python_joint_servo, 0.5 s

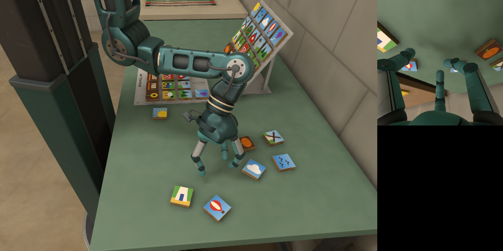R joints 8 -5 99 -30 -108 -43, 354 -99 879, 27 -9 -96, 80 57 17, 50, tips 0 -65 153, 15 8 152, -16 9 152. Torso joints 835. Base. Camera 338 -499 1378, -14 71 -69, 98 21 1
arm.servo_j([0.138, -0.080, 1.729, -0.524, -1.889, -0.757])
arm.gripper.move(0.050)
arm.move_thumb(0.000, -0.065, 0.153)
arm.move_index(0.015, 0.008, 0.152)
arm.move_middle(-0.016, 0.009, 0.152)
torso.move(0.835)
base.move(0.000, 0.000, 0.000)

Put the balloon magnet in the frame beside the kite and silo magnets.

arm.servo_j([0.358, 0.147, 1.400, -0.683, -1.684, -1.357])
arm.move_index(0.014, 0.008, 0.152)
arm.move_middle(-0.016, 0.010, 0.152)
